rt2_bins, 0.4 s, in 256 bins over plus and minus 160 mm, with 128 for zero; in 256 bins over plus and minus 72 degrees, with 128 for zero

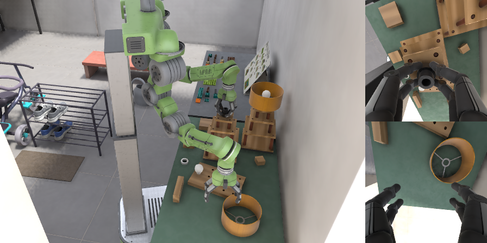R 251 -514 228, 0 0 -100, 98 -21 0, 104, tips 18 -60 147, 18 60 147, -18 60 146, -18 -60 147. L 408 -5 276, 0 0 -100, 77 -64 0, 12, tips 20 14 145, 18 -15 145, -18 -14 145, -18 15 145. Base. Camera -66 -1324 1228, 15 79 -59, 98 -18 1

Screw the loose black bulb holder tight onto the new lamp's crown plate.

0 128 128 128 128 128 128 42 128 128 128 128 128 128 128 128 128 128 128 128 128 129 128 128 128 48 255 128 128 127 129 128 128 128 129 128 128 127 128 128 128 128
